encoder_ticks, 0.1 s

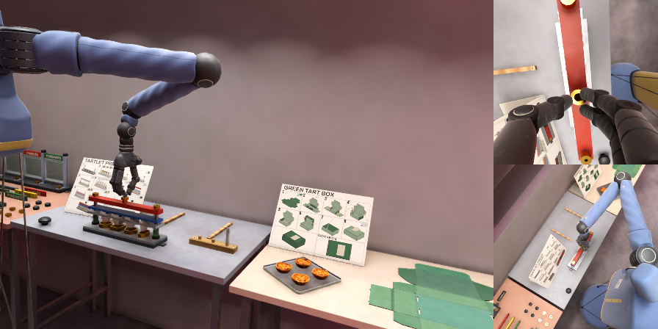R joints 94 64 -122 134 -68 -19 -5, 467 -359 1002, 0 0 -100, -94 33 0, 11, tips 0 -17 176, 15 16 178, -15 17 178. Torso joints 923. Base. Camera -900 -1172 1419, 96 20 -17, 22 -97 7
3114,2781,659,3573,1278,1835,1990,11,0,-17,176,15,16,178,-15,17,178,923,0,0,2048

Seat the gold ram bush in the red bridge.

3114,2781,659,3573,1278,1835,1990,2,0,-12,176,15,11,178,-15,13,178,923,0,0,2048
